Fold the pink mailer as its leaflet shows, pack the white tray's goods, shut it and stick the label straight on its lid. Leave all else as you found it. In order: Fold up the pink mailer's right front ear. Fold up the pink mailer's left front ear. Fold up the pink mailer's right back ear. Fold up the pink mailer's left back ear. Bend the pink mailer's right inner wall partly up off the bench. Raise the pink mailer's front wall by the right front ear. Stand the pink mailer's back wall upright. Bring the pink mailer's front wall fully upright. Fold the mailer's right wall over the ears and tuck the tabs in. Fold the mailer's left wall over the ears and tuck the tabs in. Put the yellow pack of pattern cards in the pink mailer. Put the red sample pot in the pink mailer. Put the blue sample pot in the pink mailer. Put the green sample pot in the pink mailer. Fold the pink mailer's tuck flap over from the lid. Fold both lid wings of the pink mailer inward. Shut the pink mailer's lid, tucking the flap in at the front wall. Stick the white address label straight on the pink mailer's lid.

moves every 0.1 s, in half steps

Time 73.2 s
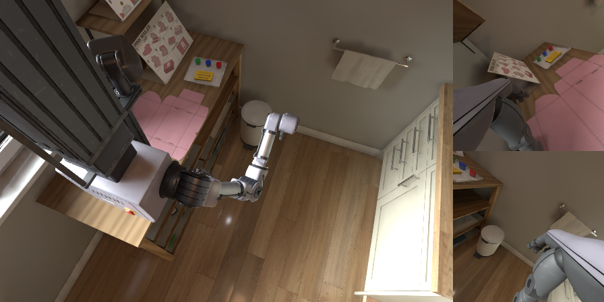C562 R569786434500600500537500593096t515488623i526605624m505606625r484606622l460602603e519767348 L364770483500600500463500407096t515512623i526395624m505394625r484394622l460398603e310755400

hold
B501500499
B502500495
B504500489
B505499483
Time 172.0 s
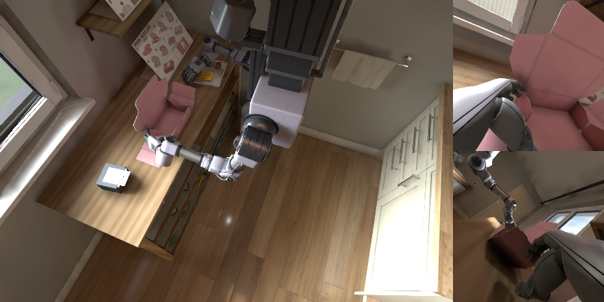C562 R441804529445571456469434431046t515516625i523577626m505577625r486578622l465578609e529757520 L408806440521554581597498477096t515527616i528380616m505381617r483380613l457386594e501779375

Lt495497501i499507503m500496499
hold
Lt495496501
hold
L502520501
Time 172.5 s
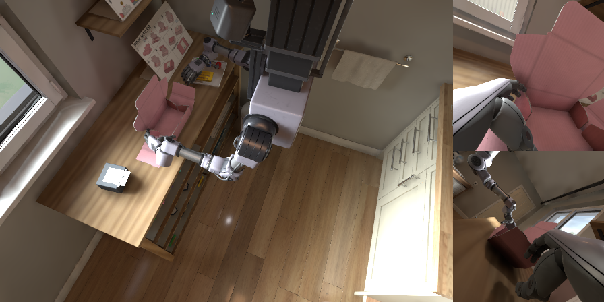C562 R441804529445571456469434431046t515516625i523577626m505577625r486578622l465578609e529757520 L408806440520554581597498477096t515525617i528380616m505381617r483380613l457386594e501779375

L499520502i499508503
L499520502t495499500
L502520501t495500500m500497499
hold
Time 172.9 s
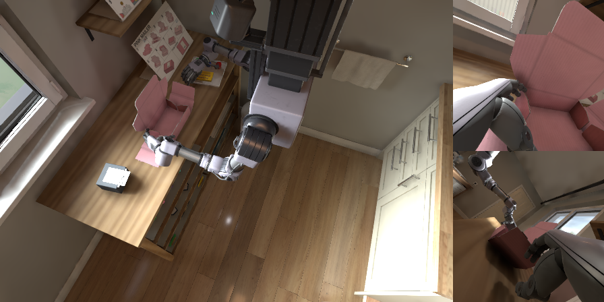C562 R441804529445571456469434431046t515516625i523577626m505577625r486578622l465578609e529757520 L407806440520554581597499477096t515526617i527381616m505379617r483380613l457386594e500779375

Lt495500500
hold
Li499506503m500499500
Lt498497501i500502501m500501500r500501501l500501501
L502520501t500494503m500503501r500505503l501504504
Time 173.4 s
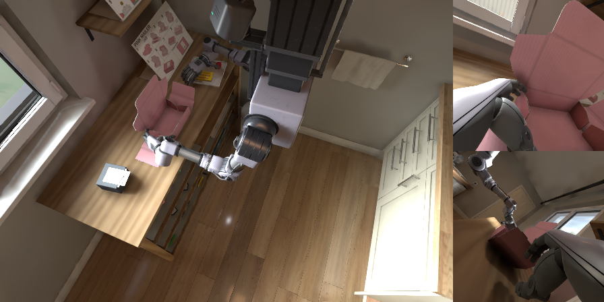C562 R441804529445571456469434431046t515516625i523577626m505577625r486578622l465578609e529757520 L407806440520554581597498477096t515527616i527382616m505378616r483381613l458386594e500779376

L499522502t500493503
L499520502i500502501
L502520501r500501501
L502520501
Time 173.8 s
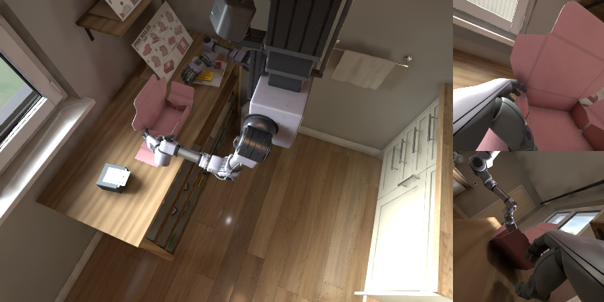C562 R441804529445571456469434431046t515516625i523577626m505577625r486578622l465578609e529757520 L406806440520554582597499477096t517525617i527381615m505378616r483385616l458389597e499779376

hold
Lt497497502i500501501
Lt497498501
L504520500
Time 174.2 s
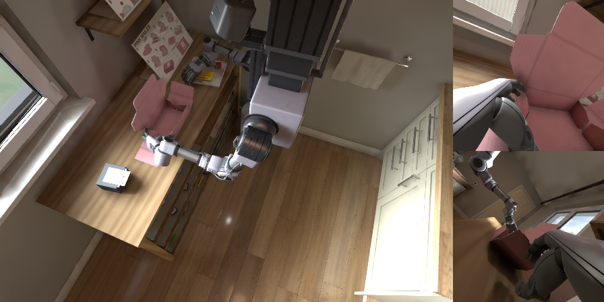C562 R441804529445571456469434431046t515516625i523577626m505577625r486578622l465578609e529757520 L406806441520554582597499476096t518526617i528380615m505378616r483385617l458390597e499778376

Lt497494502i500503501
L502520501t497494503
L499520502
L499520502t497496502
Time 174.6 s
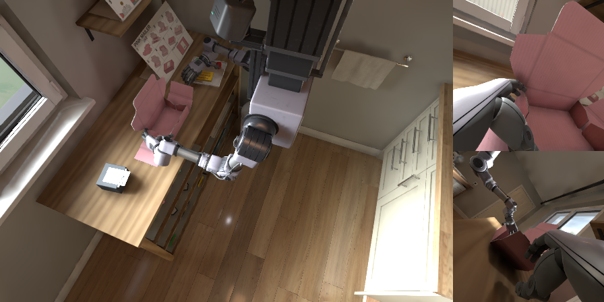C562 R441804529445571456469434431046t515516625i523577626m505577625r486578622l465578609e529757520 L405806441520554582597499477096t518526617i528380615m505378616r483385617l458390597e498778376

L502520501t497495502
hold
hold
hold
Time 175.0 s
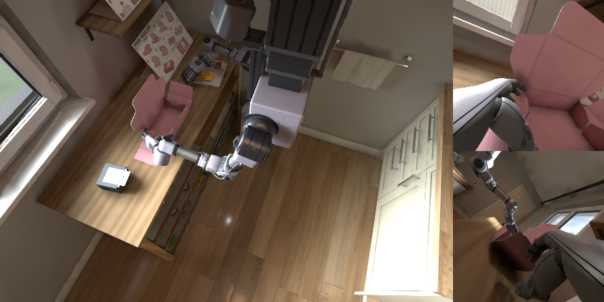C562 R441804529445571456469434431046t515516625i523577626m505577625r486578622l465578609e529757520 L404806441520554582597499477096t518526617i528380615m505378616r483385617l458390597e498778376

L506522501t497496502i500502501m500503501r500499500
L507524503t497500500i500499500m500501500r500496497l499497497
L507524503t497503496i500497498m500498498r499492494l499496496
L507524503t497504495i500497498l499496496
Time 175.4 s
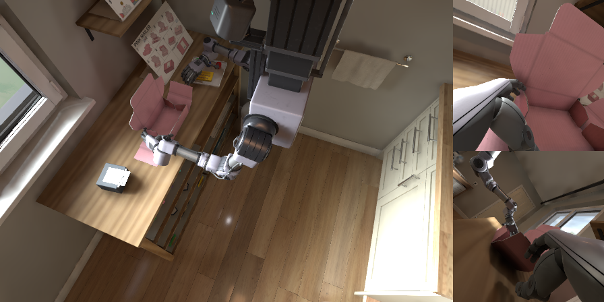C562 R441804529445571456469434431046t515516625i523577626m505577625r486578622l465578609e529757520 L405806442520554582597499476096t519524617i528376612m505375613r482379613l458389597e498778376

Lt496504494m500499499r499495496
Lt495504493
Lt495495498i500504502m500502501
Lt494494501i499505503m500503502
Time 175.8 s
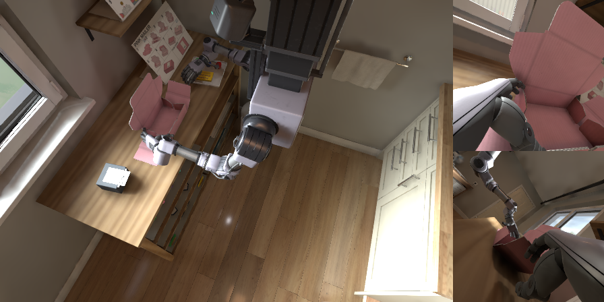C562 R441804529445571456469434431046t515516625i523577626m505577625r486578622l465578609e529757520 L405806442521554581597498476096t519532610i528373610m505373612r482376610l458388596e498778377

Lt495495502m500503501r500502502l499496497
Lt496496503r500504504l499498498
hold
L504520500497500492500
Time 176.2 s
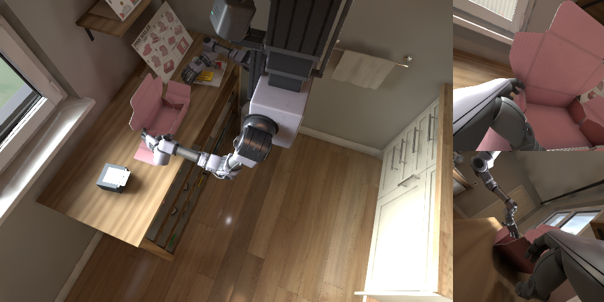C562 R441804529445571456469434431046t515516625i523577626m505577625r486578622l465578609e529757520 L405806442520554581597498477096t519532611i528374610m505374612r482380614l458386594e498778377

L506518501496500489500r500501500
L506518501497500488500
hold
hold
R503502499
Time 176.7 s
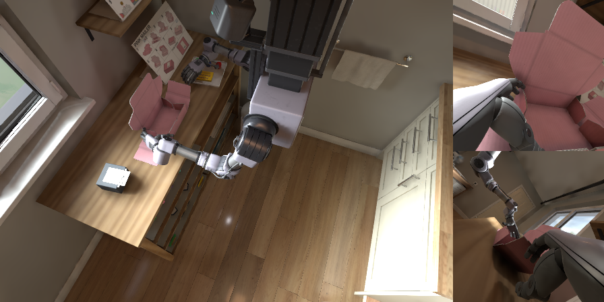C562 R441804529445571456469434431046t515516625i523577626m505577625r486578622l465578609e529757520 L405806442521555581597497477096t517532611i528373610m505374612r483380613l458386594e498778377

R507502499 L510520498 B502499501
R513500495500502500500 L515520496 B504498502
R518500495 L518520495498502490500 B507496504
R526502492500502500500 L523520493498504490500 B509495505
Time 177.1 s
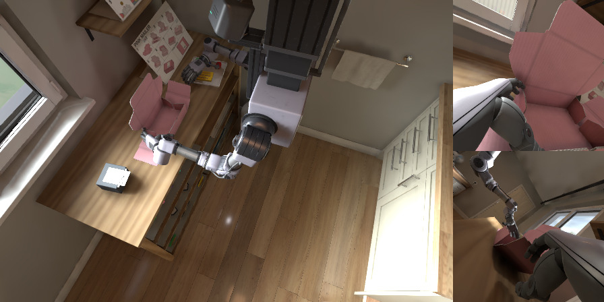C562 R441804529445571457469434431046t515516625i523577626m505577625r486578622l465578609e531759521 L405806442521554581597497477096t517532611i528373610m505374612r483380613l458386594e498778378

R527500491500502500500 L524518492 B511494506
R532500489500502500500 L527518491496504489500 B512493507
R532500489500504500500 L528518492 B512493508
R529500490 L528520493 B512494507
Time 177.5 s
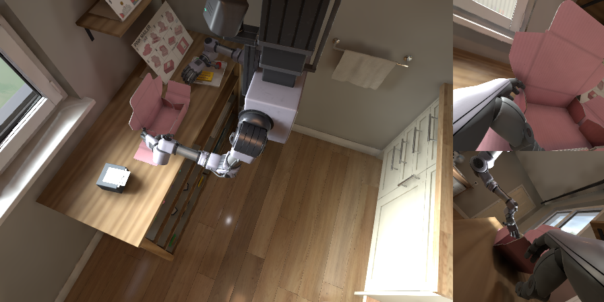C562 R441804529445572457469435431046t515516625i523577626m505577625r486578622l465578609e536762525 L405806442521555581597497477096t518532612i528373610m505374612r483380613l458386594e498779379

R528502487 L527520491498504490500 B511494506
R524500492499502502500 L521518493 B510495505
R521502493 L519518493 B508496505
R516502494 L516518494 B505497503
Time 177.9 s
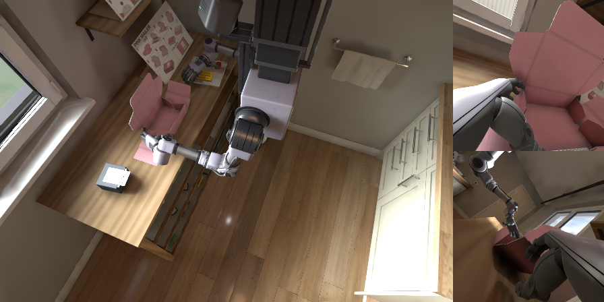C562 R441804529445571457470434431046t515516625i523577626m505577625r486578622l465578609e539763529 L405806442521554581597497477096t518532611i528373610m505374612r483380613l458386594e498780381

R508500497 B503498502
hold
hold
hold
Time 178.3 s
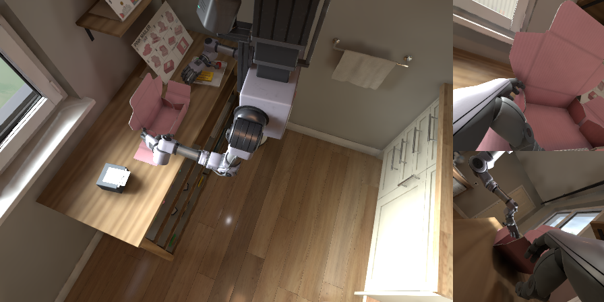C562 R441804529445571456470434431046t515516625i523577626m505577625r486578622l465578609e539763530 L405806442521554581597497477096t518532611i528373610m505374612r483380613l458386594e499780381

hold
L503502499500500500500
L504508500498500495500
L504516502497502488500
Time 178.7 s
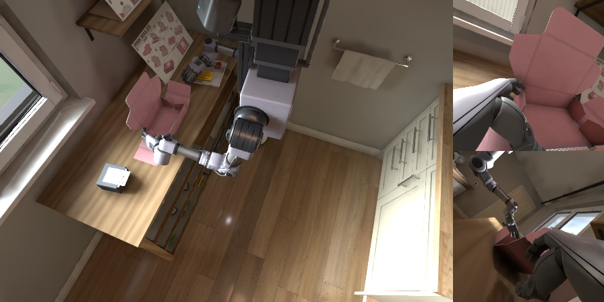C562 R441804529445571456470434431046t515516625i523577626m505577625r486578622l465578609e539763530 L405806442520555581597498477096t517531612i528375611m505375613r483380613l458386594e499780381

L504520500
L505520498t498497501
L505520498496500489500
hold
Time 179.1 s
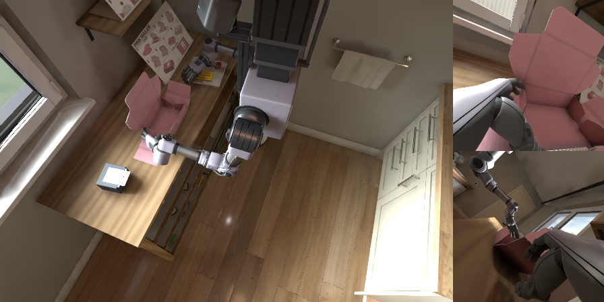C562 R441804529445571456470434431046t515516625i523577626m505577625r486578622l465578609e539763530 L405806442521555581597497476096t517532611i528374610m505375612r483380613l458386594e499780381

hold
R494500499
R486502498
R478502496500498500500
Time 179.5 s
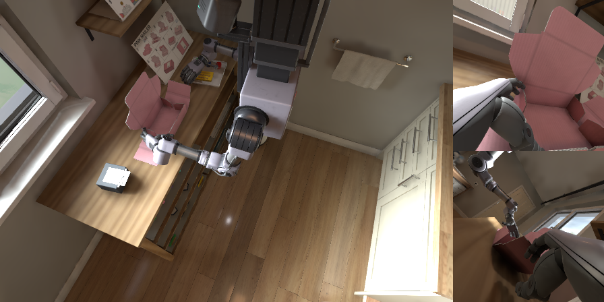C562 R439804528445571456470434431046t515516625i523577626m505577625r486578622l465578609e537763530 L405806442521555581597498476096t517532611i528374610m505375612r483380613l458386594e499780381

R471504495
R465502494501496498500
R466500492501496498500
R470492483503498499500
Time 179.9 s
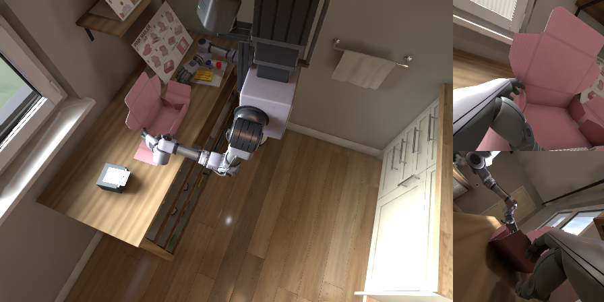C562 R433805527446571455471434430046t515516625i523577626m505577625r486578622l465578609e527763527 L405806442521555581597498477096t517532611i528374610m505375612r483380613l458386594e499780382

R475482473505498498500
R480476459508498497500
R481474451509500495500
R481480442509500495500
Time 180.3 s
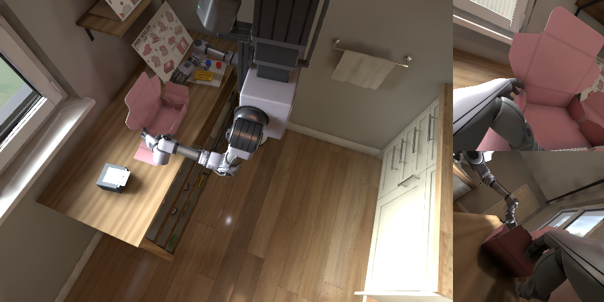C562 R427801521448574457471438427046t515516625i523577626m505577625r486578622l465578609e527766523 L405806442521555581597498476096t517532611i528374610m505375612r483380613l458386594e499780381

R480484444510498498500
R483488452508498497500m500501500
R490492466505500498500
R495496482503500499500
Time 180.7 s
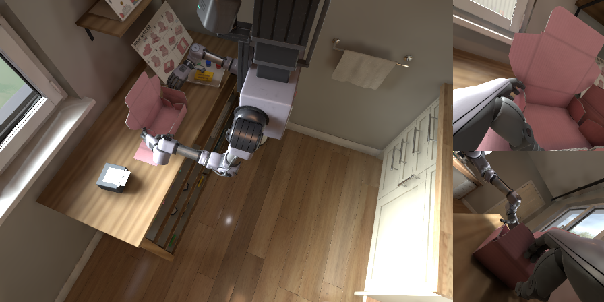C562 R423797509451578462470444423046t515516625i523577626m505577625r486578622l465578609e526770516 L405806442521555581597498476096t517532611i528374610m505375612r483380613l458386594e499780382

R499500493
hold
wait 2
Ri500501500
R500502496 L507520499
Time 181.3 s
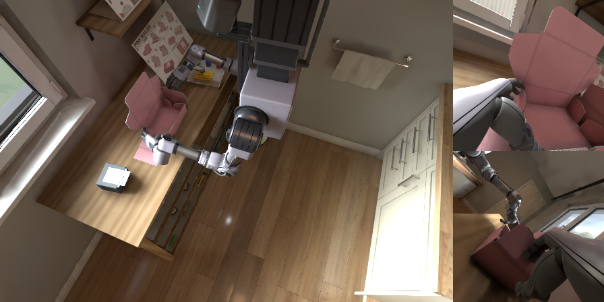C562 R423797508451579463470444422046t515516625i523577626m505578625r486578622l465578609e526770516 L405806442521555581597498476096t517532611i528374610m505375612r483380613l458386594e499780381

R495504487503498499500
R492508476508498497500 L510520498
R490510471511498496500i500502500 L512520497
R490512471512498494500 L513520495
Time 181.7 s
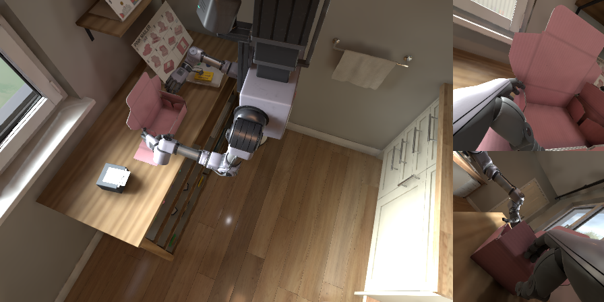C562 R421799504452581466470448420046t515516625i523577625m505578625r486578622l465578609e523772511 L405806442521555581597497476096t517531612i528374610m505375612r483380613l458386594e499780381

R490510471515498492500 L512520497t498497502
R490510471518496491500i500502500
R490516471517496488500
R491522469516498485500
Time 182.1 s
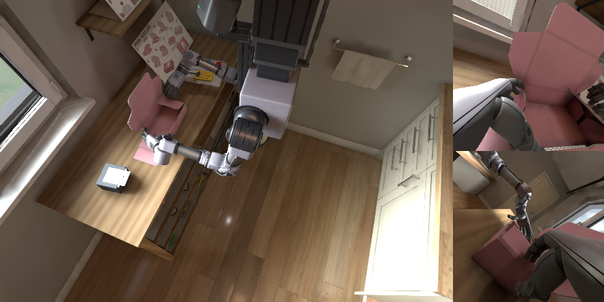C562 R419800499459587474470460414045t515516625i523574625m505578625r486578622l465578609e518773503 L406806442521555581597497476096t517530612i528373610m505374612r483380613l458386594e500780381

R491526469518498486500i501506501
R493534472519500487500i500504500
R493542477522500486500i500501500 Lt498497502i500506504m500503502r500501501l500501501
R496546480522498486500
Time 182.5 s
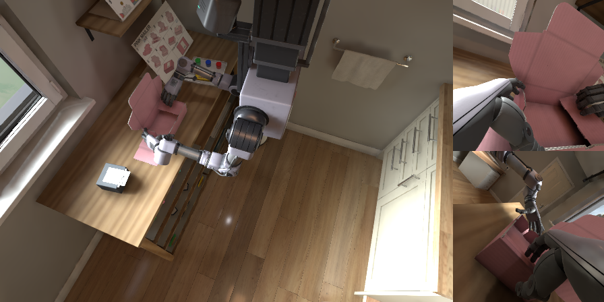C562 R417807494468594486467475409048t515516625i524581625m505578625r486578622l465578609e511774492 L406806441521555581597497476096t517529613i528374610m505374612r483381613l458386594e500781381

R499546488518498491500i500498500m500499500 L508518497
R502538496513500495500i500497500
R504528497 Lt498499500i500504502
R504518497i500497501m500498500 Lt498500499i500503502
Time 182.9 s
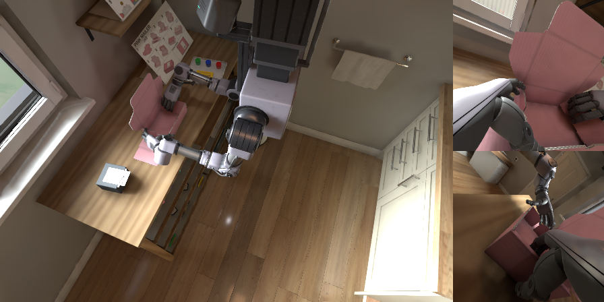C562 R417815492472596495467485407048t515516625i523580625m505578625r486578622l465578609e509773487 L406806441521555581597497477096t517529613i528375611m505375613r483381614l458387595e500781381

R504510500i500497501 Lt498501499m500501501
Ri500496500
hold
Lt498500500
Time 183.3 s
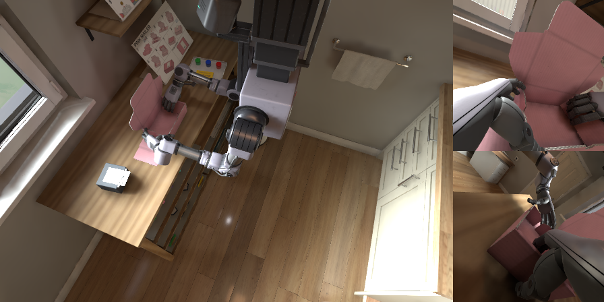C562 R417816492472596495467485407046t515516625i523578626m505577625r486578622l465578609e509774487 L406806441521555581597497477096t516530612i528375611m505375613r483381614l458387595e500781381

Lt499500499i500502501
Rt500504500i500499500m500496500r500496500l501497500 L507520499
R502502501t500505500m500495500r500495500l501496500 L507524499t499500499m500501500
Rt500505500m500500499r500495500l501496500 Lt499499501
R503502504500502500500t500505500m500501500r500495500l501496500 L508524497t498496502i500504502m500502501
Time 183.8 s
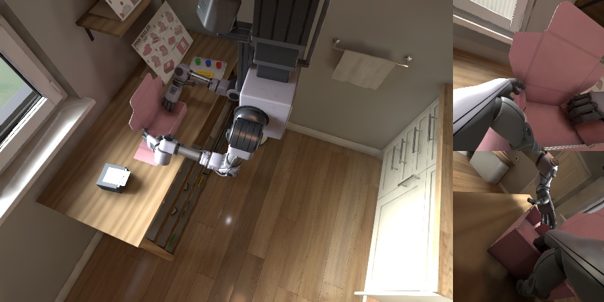C562 R417816492472596495467485407041t515520625i523577626m505575626r487574622l466575609e509774487 L406806441521555581597498476096t517531611i528374611m505375613r483381614l458387595e500781381

R504500506t500505500m500501500r500495500l501496500 Lt498495503i500505503
R505500507498500499500t500504500r500499500l501496500
R504498506497500501500t500505500l501495500
R504498506496500503500t500505500r500500499l501495500
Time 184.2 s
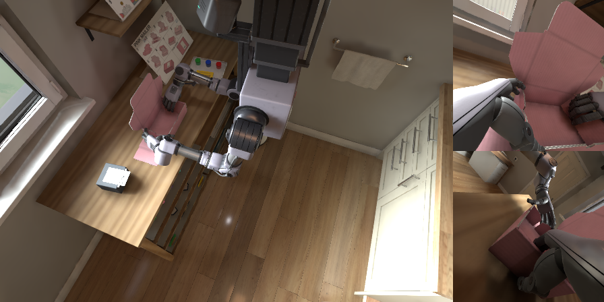C562 R417816493472596494467484407037t515525625i523578626m505577626r487573622l467569609e510774488 L406806441521555581597498476096t517530612i528375611m505375613r483381614l458387595e500781381

R505500507t500505500l501495500
R505500507497500501500t500505500l501497500
R504498506496500500500t500505500l500499500
R504498506t500505498i500496499m500498499l499504500
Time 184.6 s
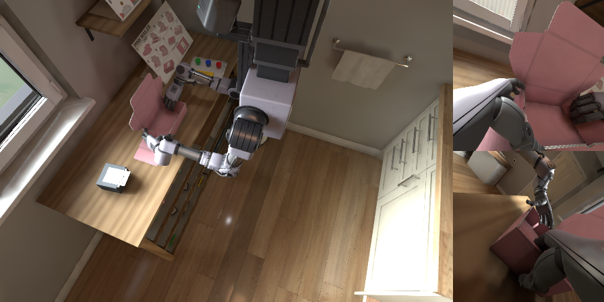C562 R418816494471595492467482407032t515530625i523578626m505577626r487574622l468568610e510774490 L406806441521555581597498476096t517530612i528375611m505375613r483381614l458387595e500781381

R504498506t502517494i499489498m500494498r500498500
R504500506t503527488i499483497m500491498r500495499l500501499
R504500506t504528487i499482496m500490498r500494499
Rt504526488i499482496m500490498l500498500
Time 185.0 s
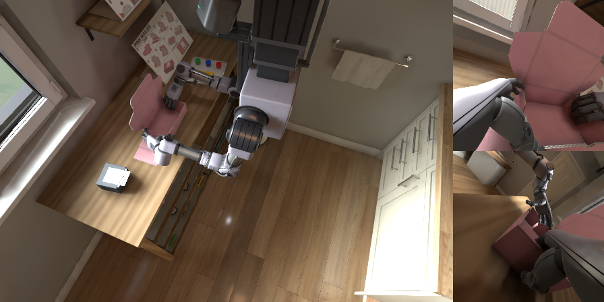C562 R418815495471595491467481408021t515537622i523573625m505573625r487572621l467571609e511774491 L406806441521555581597498476096t517530612i528375611m505375613r483381614l458387595e500781381

R504498506503500499500m500490497
Rt504526488m500490497l500498500
R504500506i499482495m500489497l500498500
hold
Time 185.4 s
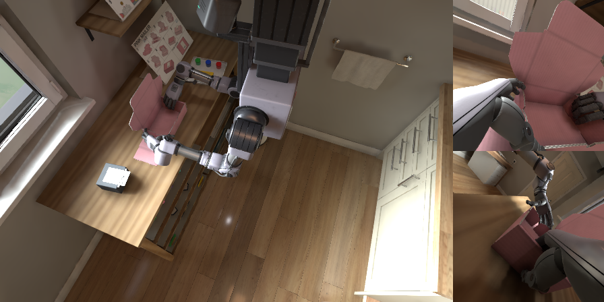C562 R418815495471595492467482407020t515538622i523573625m505573625r487572621l467570609e510774491 L406806441521555581597498477096t517529612i528375611m505375613r483381614l458387595e500781381

hold
hold
hold
Rt504525488i499484496r500495499l500497500
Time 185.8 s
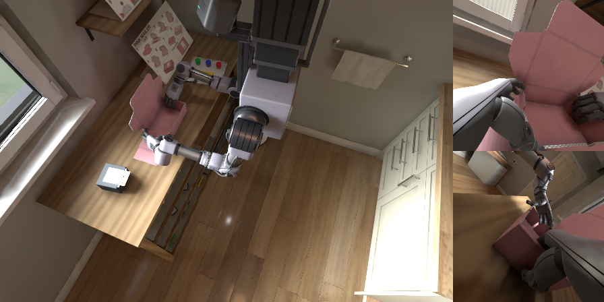C562 R418815495471595492467482407015t515539622i523570624m505570624r487570621l467570609e511774491 L406806441521555581597498477096t517529613i528375611m505375613r483381614l458387595e500781381

hold
hold
Rt504525488m500492498l500497499
hold
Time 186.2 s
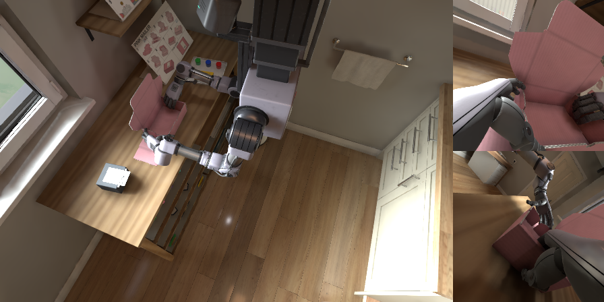C562 R418815495471595492467482407013t515540622i522568624m505569624r487569621l467569609e511774491 L406806441521555581597498477096t517529613i528375611m505375613r483381614l458387595e500781381

R505500504l499497500
R504498506t504525488i499486496l499498500 L508526502
R505498507m500492498r500496499l499498500
R505498507l499497500
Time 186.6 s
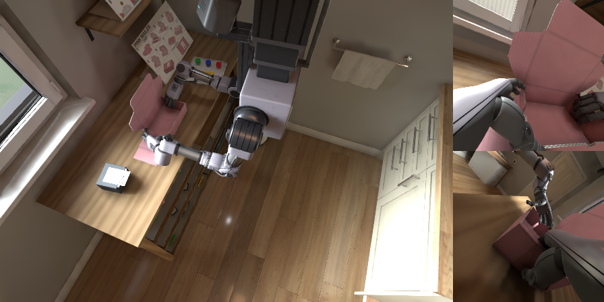C562 R418815496471595492467482407011t515542622i522568624m505568624r487569621l467569609e511774492 L406806441520555581597498477096t517529613i528375611m505375613r483381614l458387595e500781381

Ri499486496l499497500
Rt503522489i499486496m500492498r500496499l499496500
Rl499496499
R503500504m500493498r500496499l499496499
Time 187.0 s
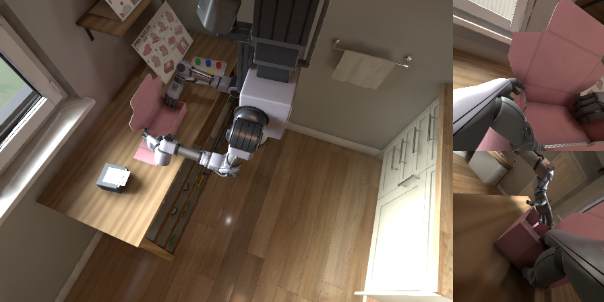C562 R419815496471595492467482407005t515544621i522564624m505565624r487567620l467569609e511774492 L406807441521555581597498476096t517529613i528375611m505375613r483381614l458387595e500781381

Rt504521490l499496499
Rr500498500l499497500
Ri499489497l498496500
Ri499488497m500493498l498496500
R504498502500502500500r500497500l498496500
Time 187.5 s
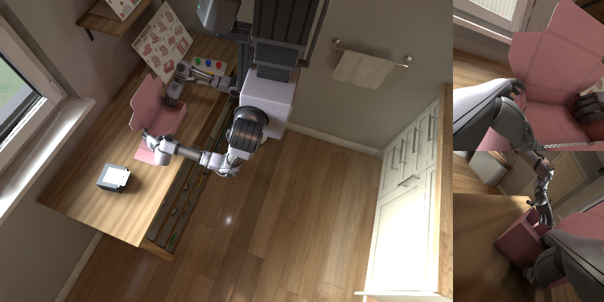C562 R419815497471596492467483407004t515545621i522564624m505565624r487567621l467569609e511773492 L406807441521555581597498476096t517529613i528375611m505375613r483381614l458387595e500781381

Rm500492497l498496500
Rr500496499l498496500
R505500504t504521490r500496499l498495499
R504500506m500492497l498495499
Ri499488496l498495499
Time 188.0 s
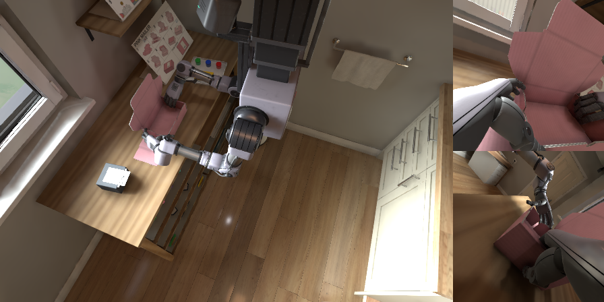C562 R419815497471596492467483407004t515545622i522564624m505565624r487566621l467569609e511774492 L406807441521555581597499476096t517529613i528375611m505375613r483381614l458387595e500781381

R504498506i499487496m500491497r500496499l498496500
Rl498496500
Rl497496500
Rr500495499l497496499
Rt504520490m500490496l497496499
Rl497496500
Rt503517492i500489496m500491496l497497500
R504498502503502508500t502511496i500493498m500493497r500496499l497496500 L509524500
R503496499506504516500t502507498i500495499m500495498l497496500 L509522500496500485500
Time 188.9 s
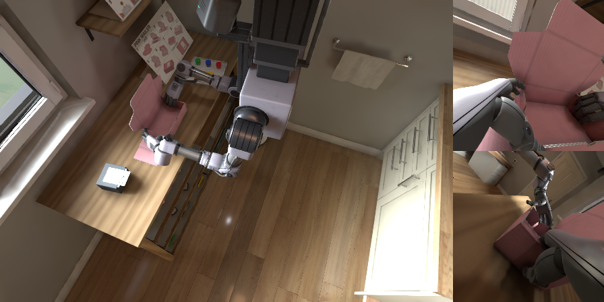C562 R419815497469595493467483407004t515545622i522563624m505564624r488566621l467569609e512774492 L406806441520555581597498477096t517529613i528375611m505375613r483381614l458387595e500781381

R502496492506506525500t502505498i501498499r500497499l497497500 L509520500495500482500
R499496488508506530500t501505499i501499500m500496499l497497500 L508520502t498499501
R500496487509506533500t501505498i501501500m500498499r500498499l497497500 L509520500t499499501
R497498488509508536500t501506498i500499500m500501500r500500499l498498500
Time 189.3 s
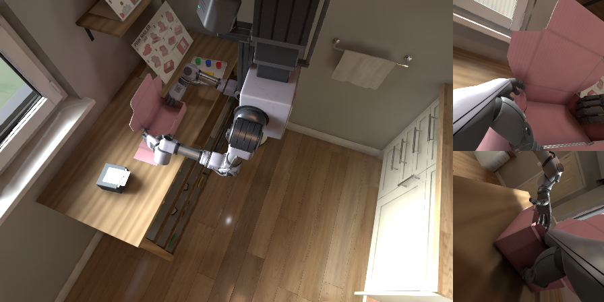C562 R418813496451587501467482407008t515539624i522563624m505562624r488564621l468568609e520778487 L406806441521555581597496477096t516529613i528374611m505375613r483381614l458387595e500781381

R498500490509508536500i500499500r500501500l498498500
R500502491509506533500i500499500m500501501r500501501l500499500
R499504493507504528500t500509497i500501500r500502501 L507518499
R499508493506504520500r500501501l500499500 L508514497
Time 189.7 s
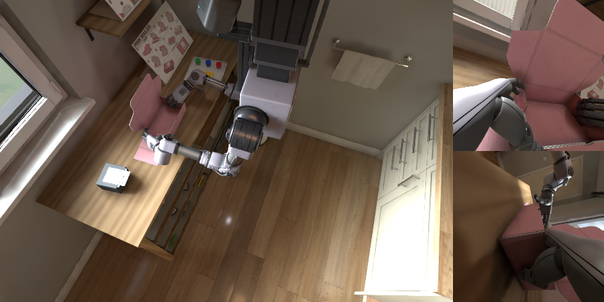C562 R417813495433573509467481407010t516537625i522562624m505564625r488566621l468568609e529781484 L406806442522555581597496477096t516529613i528374610m505375613r483381614l458387595e500781381

R499512493503504512500t500509497 L511500496498500490500
R501518494 L511484492499500493500
R502520496r500499500 L503468484r500501500
R502526496l500499500 L494456471t500502498i500499500m500499500r499494496l499495495
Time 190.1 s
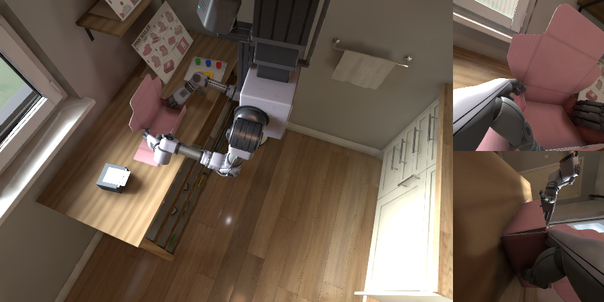C562 R416814495429570511467481408009t515540624i522563624m505564625r487567622l467569609e531781482 L407802440523555581597494477096t515528614i528379614m505377614r483382614l458387595e501781380

R502530496t501506498 L489456448i500498499
Ri500501500r500499500l500499500 L488466446
R502502496500500500500 L502502501500500500500t500501499
Rl500499500 Lr500500499
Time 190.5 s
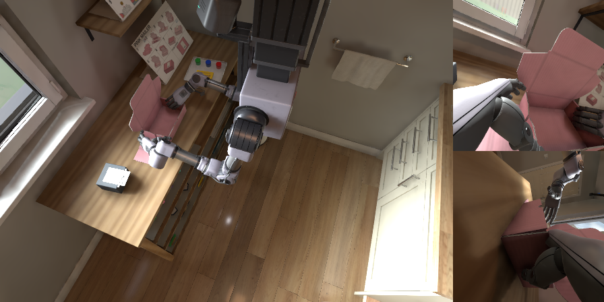C562 R417815494431571511466481408009t514539624i522564624m505564625r488566622l467570609e531781482 L405797433523555580597493477096t515530612i528377613m505376614r482376610l457382590e498781374

Rr500498499
hold
hold
R502514501r500499500 L503506508
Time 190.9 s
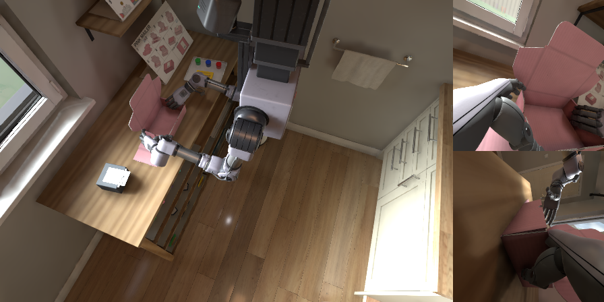C562 R417815495430571511466481408009t515540624i522564624m505564625r488566622l467570610e531781482 L406798435523555581597493477096t515530612i528377613m505376614r482376610l457382590e499781376

R503522499501498503500 L504508511
R504526500 L496490480
R504528497 L487472443
L486470433
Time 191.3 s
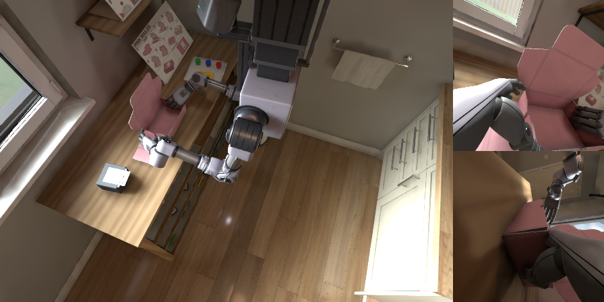C562 R416815495430571510467480408008t515541623i522564624m505564625r488566622l467570609e530781483 L405795431523555581597493477096t515530612i528377613m505376614r482376610l457382590e498781371

L489476448
R504526500 L495488473
L500496491500502500500
hold
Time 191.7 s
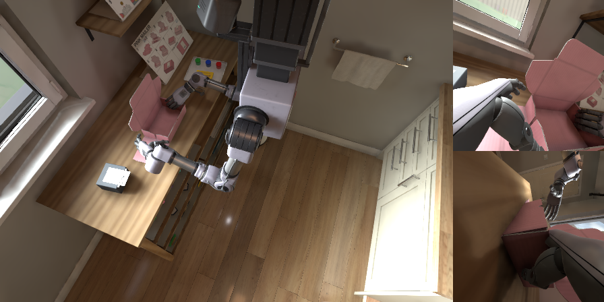C562 R416815495431571510466480408008t514540623i522564624m505564625r488566622l467570609e530781483 L403792424523555580597493476096t515530612i528377613m505376614r482376610l457382590e495780363

hold
R503528499
R503530499
R503532499504496506500
R500532500
